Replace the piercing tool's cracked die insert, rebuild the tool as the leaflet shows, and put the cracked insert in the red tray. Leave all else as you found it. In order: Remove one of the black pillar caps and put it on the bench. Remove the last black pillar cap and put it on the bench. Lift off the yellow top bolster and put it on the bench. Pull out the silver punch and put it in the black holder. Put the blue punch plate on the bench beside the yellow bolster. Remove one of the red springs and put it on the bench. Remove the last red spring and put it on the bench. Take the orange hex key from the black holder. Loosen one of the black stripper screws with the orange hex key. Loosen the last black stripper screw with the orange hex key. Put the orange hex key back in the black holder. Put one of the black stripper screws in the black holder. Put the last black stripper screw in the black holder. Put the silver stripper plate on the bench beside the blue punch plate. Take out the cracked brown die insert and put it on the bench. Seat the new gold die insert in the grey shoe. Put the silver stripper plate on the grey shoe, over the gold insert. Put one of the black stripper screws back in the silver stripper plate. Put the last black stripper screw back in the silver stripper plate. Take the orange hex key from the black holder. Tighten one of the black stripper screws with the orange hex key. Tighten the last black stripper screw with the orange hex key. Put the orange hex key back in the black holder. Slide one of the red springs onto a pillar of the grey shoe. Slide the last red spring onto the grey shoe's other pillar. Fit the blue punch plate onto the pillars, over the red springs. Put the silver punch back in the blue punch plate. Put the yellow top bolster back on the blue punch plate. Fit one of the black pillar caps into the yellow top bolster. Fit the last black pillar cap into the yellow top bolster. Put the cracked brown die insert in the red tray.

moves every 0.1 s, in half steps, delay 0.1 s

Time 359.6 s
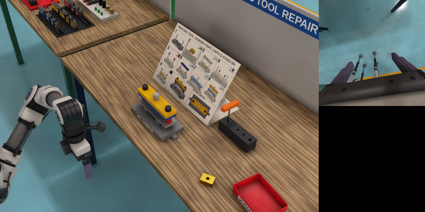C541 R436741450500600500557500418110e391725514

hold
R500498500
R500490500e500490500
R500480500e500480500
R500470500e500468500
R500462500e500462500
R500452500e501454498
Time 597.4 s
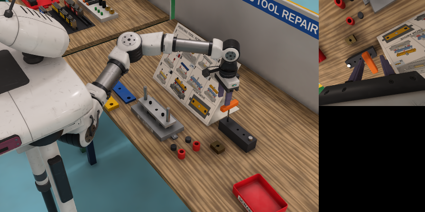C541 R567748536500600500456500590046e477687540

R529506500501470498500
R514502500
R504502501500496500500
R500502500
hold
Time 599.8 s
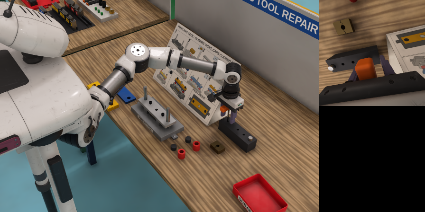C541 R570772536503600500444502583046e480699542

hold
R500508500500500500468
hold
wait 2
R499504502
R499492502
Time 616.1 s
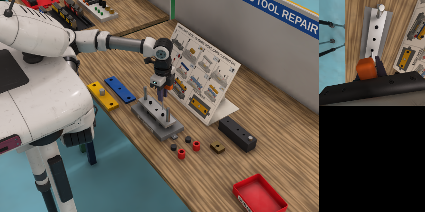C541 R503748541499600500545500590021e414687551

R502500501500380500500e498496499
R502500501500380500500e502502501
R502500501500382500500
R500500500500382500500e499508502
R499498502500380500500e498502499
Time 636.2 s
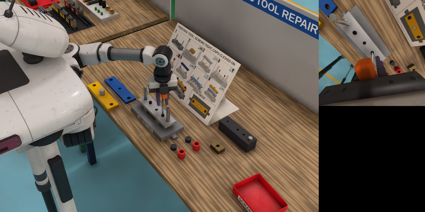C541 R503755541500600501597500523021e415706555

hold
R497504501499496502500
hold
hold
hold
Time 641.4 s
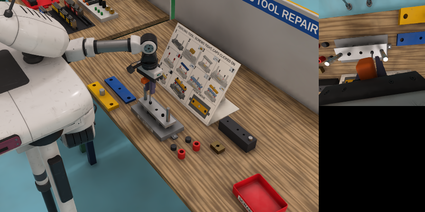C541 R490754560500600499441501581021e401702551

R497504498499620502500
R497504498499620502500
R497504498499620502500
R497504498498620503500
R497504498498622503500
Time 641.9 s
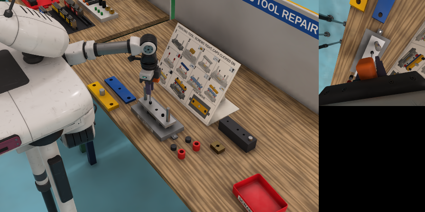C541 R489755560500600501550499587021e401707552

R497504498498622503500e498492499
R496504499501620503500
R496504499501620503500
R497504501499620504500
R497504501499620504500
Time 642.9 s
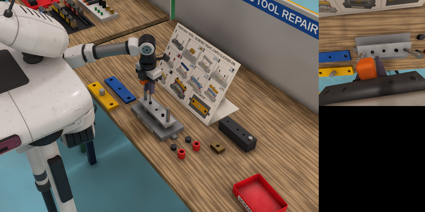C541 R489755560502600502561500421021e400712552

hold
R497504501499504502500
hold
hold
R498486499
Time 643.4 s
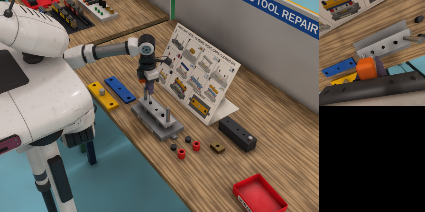C541 R489755560502600502540501408021e400712552

R498472499499494502500e501470498
R498470499499466502500e497440493
R498482499500432500500e494442491
R500492500500404500500
R500494500500388500500
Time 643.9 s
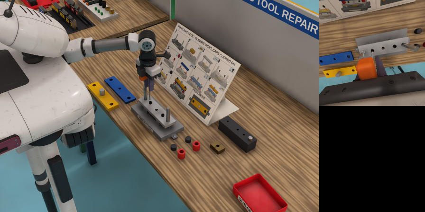C541 R489750560501600502573501432021e400702550

R500492500500382500500
R499490497498380499500
R499490497498380499500
R501492498498380499500
R503494499500380500500e503476495
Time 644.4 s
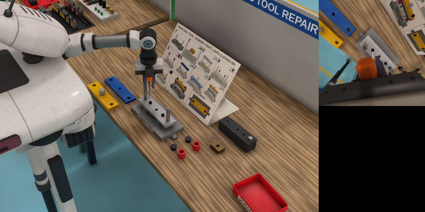C541 R489748560499600501598501519021e400696549

R503494499500380500500
R503496499500380500500e503480495
R500498500498380499500
R501500498498382499500
R502500501500382500500e500478493
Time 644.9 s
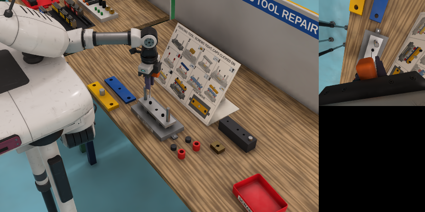C541 R489747560499600499532501595021e401689548

R502500501500380500500e501496498
R502500501500380500500e496508502
R502500501500380500500
R502498501500380500500e497504501
R499498502500380500500e496504499
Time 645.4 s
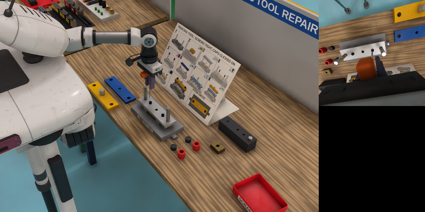C541 R490747560500600498426501567021e401687547

R499500502498380499500e492500497
R499500502500380500500e496500499
R502500501500380500500
R502500501500380500500e496502499
R499500502500382500500e494502498
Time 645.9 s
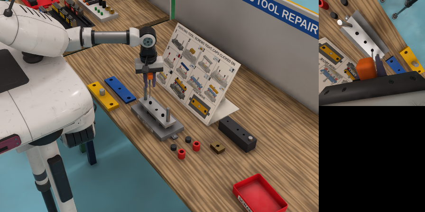C541 R490747560502600499405502468021e400686546

R497500501498392499500
R497498501500408500500e497506501
R499500502500444500500
hold
R500500500
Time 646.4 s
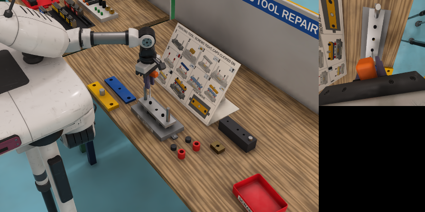C541 R489747561502600501443502418021e399688546

R499498497500500500500
hold
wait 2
R500516500500498500500
R500528500498496499500
R500532500
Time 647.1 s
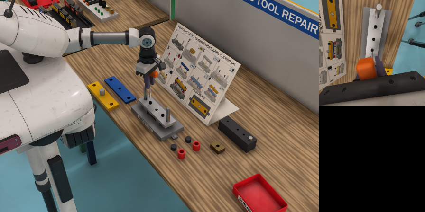C541 R489749560502600500443502418021e399689547

R500526500e501516506
R500522500e501516506
R501516498
hold
R501502498499506502500
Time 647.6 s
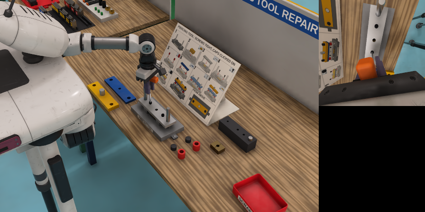C541 R489755561503600500444502417021e399692548

R500502500499536502500
R501502498500570500500
R499502497500598500500
R499502497500612500500
R501502498499618502500
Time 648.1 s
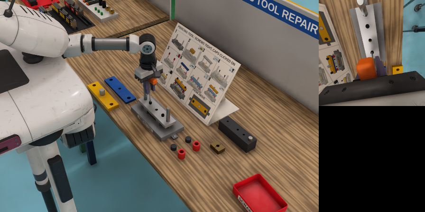C541 R489755560502600500415502447021e399695549

R501502498499620502500
R499502497500620500500
R499502497498620499500e504534508
R499504497497620501500
R499504497497622501500
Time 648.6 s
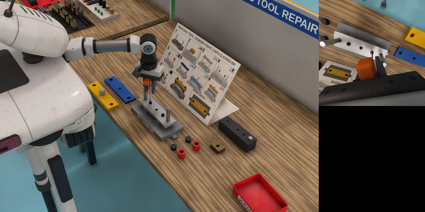C541 R490755560500600499417501556021e401703551

R498504496499622502500
R498504496499620502500
R498504496499620502500
R498504496497620501500
R497504498497620501500
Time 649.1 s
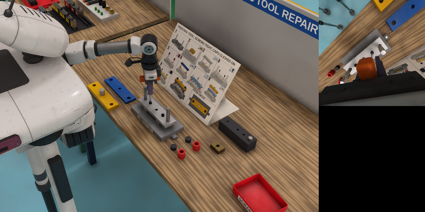C541 R490755560499600500497500600021e401706552

R497504498498620503500
R497504498499620502500e499484497
R497504498499620502500
R497504498499620502500
R498504499501622503500
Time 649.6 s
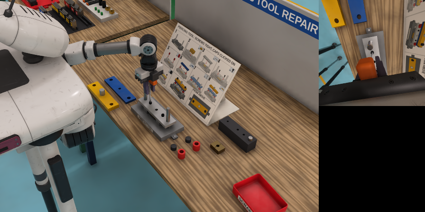C541 R489755560500600502586499552021e401706551

R497504501501622503500
R497504501499620502500
R497504501499620502500
R498504499501618503500
R500504500501608503500
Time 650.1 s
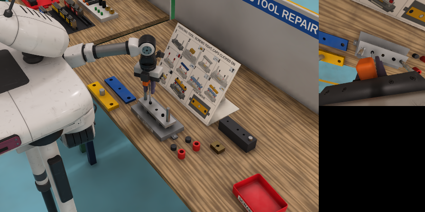C541 R489755560502600502581500442021e400711552

R500504500499592502500
R499504502499556502500
R498504499499522502500
R498504499499504502500
hold
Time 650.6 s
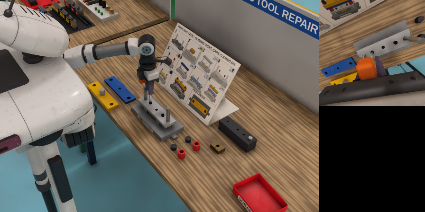C541 R489755560502600502540501408021e400712552

hold
R498486499
R498472499499494502500e499464497
R498472499500464500500e497444493
R500482500500430500500e497450493
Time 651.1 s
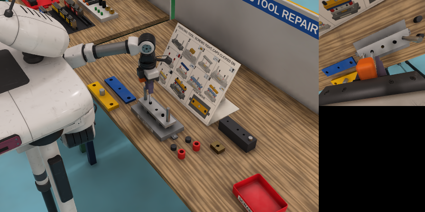C541 R489752560501600501541501409021e400710552

R500490500500402500500
R500492500498388499500
R500492500500382500500
R498492499500380500500
R501492498500380500500
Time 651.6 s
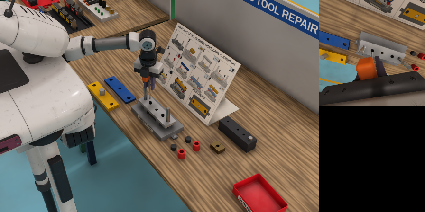C541 R489749560500600502598501478021e401698550

R501492498498380499500
R501492498498380499500
R500494500500380500500e502484497
R502496501500380500500
R503500499500382500500
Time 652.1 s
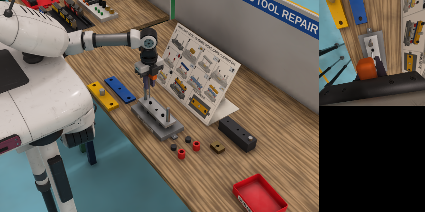C541 R489747560498600500567501574021e401692549

R503500499500382500500
R501500498501380498500
R500498500499380497500e496484492
R502500501498380499500e497506501
R501500503498380499500e502512504
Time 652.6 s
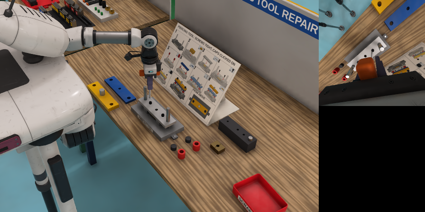C541 R489747560500600499469501595021e401687547

R502500501500380500500
R499498502500380500500e497504501
R500498500500380500500
R501502503498380499500e497504501
R501500503500382500500e497504501
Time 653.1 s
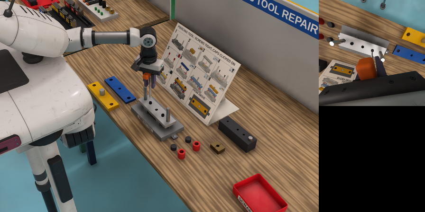C541 R489748560501600498405502530021e400687547

R499500502500382500500e496502499
R497500501500382500500e497506501
R498500499498392499500
R500500500498408499500e499490494
R500498500499444502500
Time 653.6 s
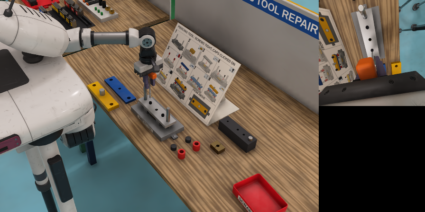C541 R489748560503600500430502429021e399686546

R500498500500476500500
R500500500500496500500
R499500502
hold
hold
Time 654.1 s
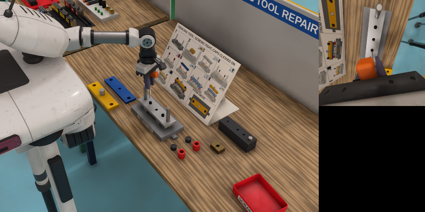C541 R489748560502600500443501418021e400685546

hold
R500514500
R499528502501498503500
R499534502
R499526502
R500520500
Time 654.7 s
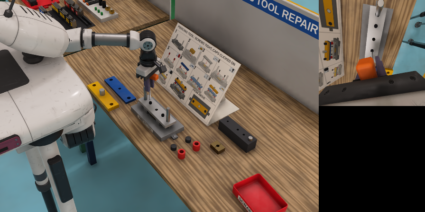C541 R489753561501600500444501417021e400687547

R500514500
R500512500
R500512500498506499500
R500512500498536499500
R503512499500570500500
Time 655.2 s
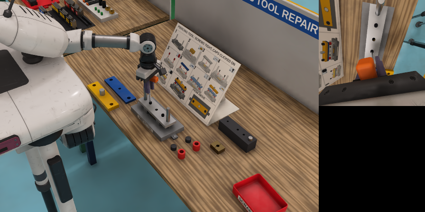C541 R489754561501600500443501418021e400688547

R503512499500598500500
R501512498500612500500
R501512498500620500500
R501512498499622502500
R501512498499622502500
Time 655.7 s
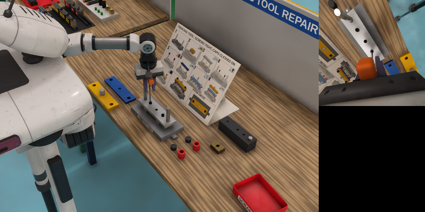C541 R489754561502600501400502496021e400695549

R499512497499622502500e500540510
R498512496499622502500
R498512496499622502500
R498512496498620503500
R498512496498620503500
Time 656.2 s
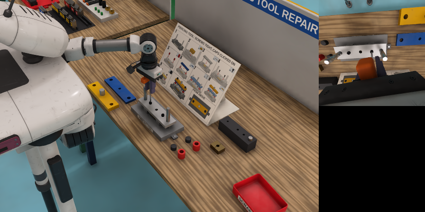C541 R490754560501600500448500585021e400702551

R497512498498622503500
R497512498499622502500
R497512498501622503500
R497512498501622503500
R496512499499622504500
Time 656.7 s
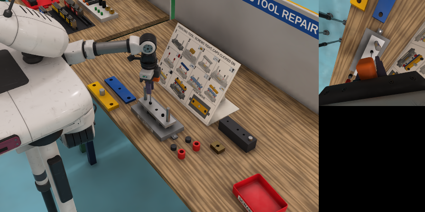C541 R490754560501600501538499592021e401706551

R496512499499620504500
R494512501499620504500
R494512501501622503500e498500499
R494512501501622503500e495486497
R496512502502622504500
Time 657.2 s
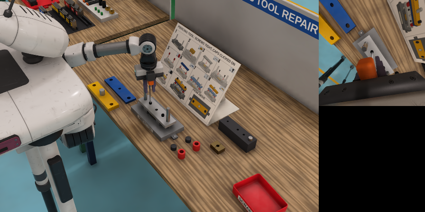C541 R489754560502600501600498501021e400708551

R496512502502622504500
R496512502502618504500
R498512503501608503500
R498512503501592503500
R498512503501558503500
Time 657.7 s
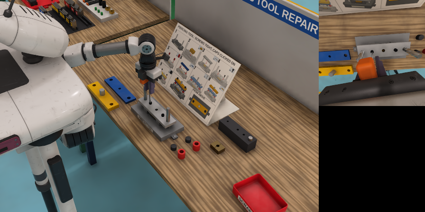C541 R489754560502600501555500417021e400710552

hold
hold
hold
R499496502
R499482502501496503500
R500478500500466500500
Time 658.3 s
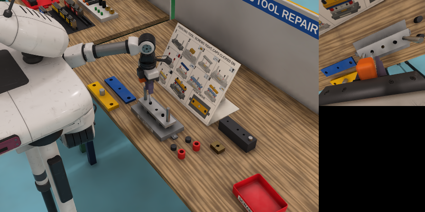C541 R489754560501600501541500409021e400710552

R499482497500430500500
R499490497500402500500
R501492498500388500500
R501492498498382499500
R501490498498380499500
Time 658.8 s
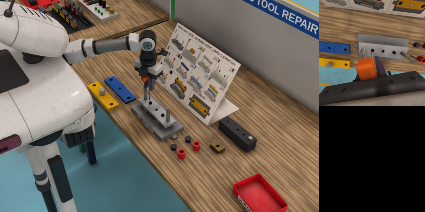C541 R489750560500600501591501459021e401703551

R500492500498380499500
R500492500500380500500
R501494498500380500500
R501494498500378500500
R502498501498378499500
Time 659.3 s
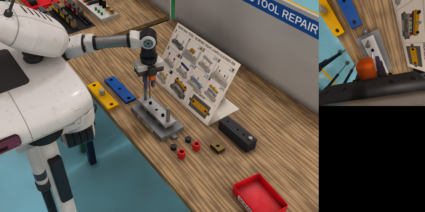C541 R489748560499600500581500559021e401695549

R502498501498380499500
R502500501500380500500
R503500499500380500500
R502500501500380500500
R500500500500380500500e498490496
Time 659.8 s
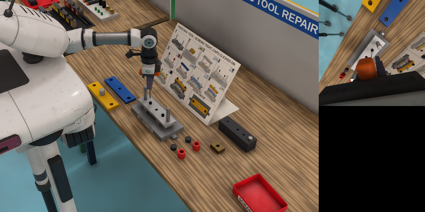C541 R490748560500600499488501599021e401687547

R499498502500380500500e497504501
R502500501500380500500e494506501
R501500503500378500500e497504501
R500500500500378500500
R499500502500380500500e496504499
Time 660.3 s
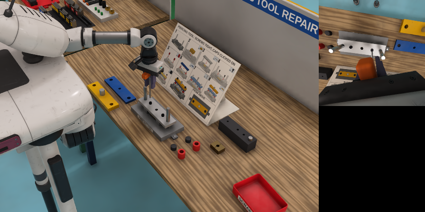C541 R490748560500600499412501547021e401687547

R499498502500380500500e497506501
R499500502498380499500e497498498
R500500500500382500500e497500501
R498500499500392500500
R498500499500408500500e498490496
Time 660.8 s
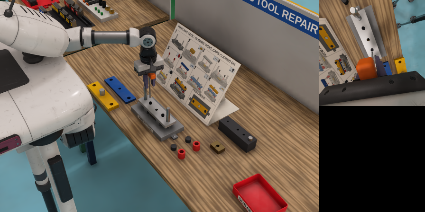C541 R489748561501600500415501447021e400687546

R497500501500442500500
R500500500
hold
hold
hold
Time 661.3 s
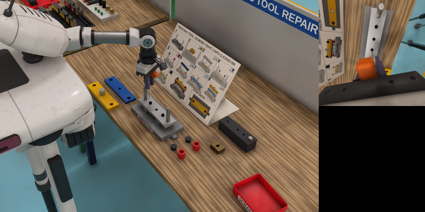C541 R489748561501600500446501416021e400685546

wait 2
R500514500498502499500
R500528500498506499500
R500532500
R500526500
R500520500
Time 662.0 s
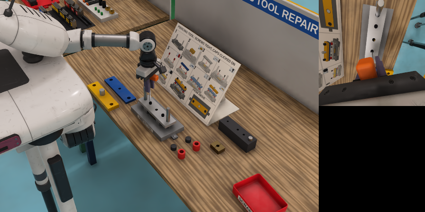C541 R489753561502600500444501417021e400688547

R500516500
R500510500
R498504499500506500500
R500502500500536500500
R500502500502570501500
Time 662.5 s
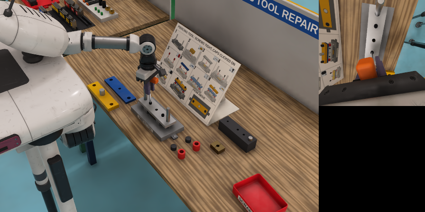C541 R489755560503600500441501419021e400689547

R500502500502598501500
R500502500502612501500
R500502500500620500500
R500502500500622500500e503536509
R499502497500620500500
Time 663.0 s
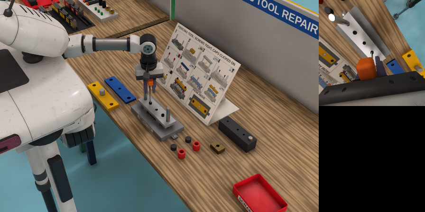C541 R490755560501600499400501496021e400695549

R499502497502620501500
R499502497499622502500
R498502499499622502500
R497502498499620502500
R497502498499620502500
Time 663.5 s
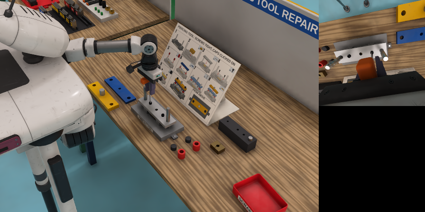C541 R490755560500600500457500590021e401702551

R497502498499620502500
R497502498499620502500
R497504498499622502500
R497504498501622503500
R497504498501620503500
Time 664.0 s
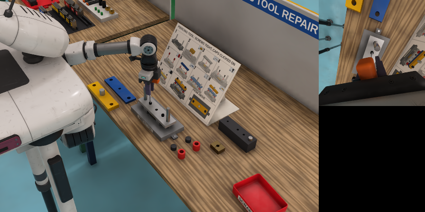C541 R489755560500600501557499582021e401707552

R496504499501620503500
R496504499498620503500
R496504499499620504500
R497504501501620503500e497488498
R497504501501622503500
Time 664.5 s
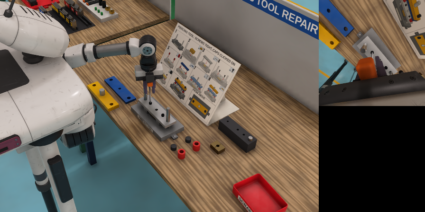C541 R489755560501600502600499491021e400709551

R497504501501622503500
R497504501501618503500
R497504501501608503500
R497504501501592503500
R497504501501556503500
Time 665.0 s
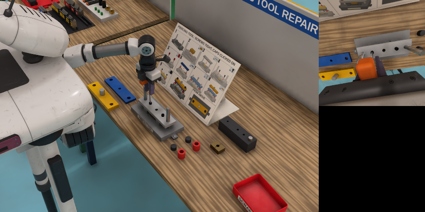C541 R489755560503600502549500413021e400711551

R497504501499522502500
hold
hold
R498486499
R498472499499494502500
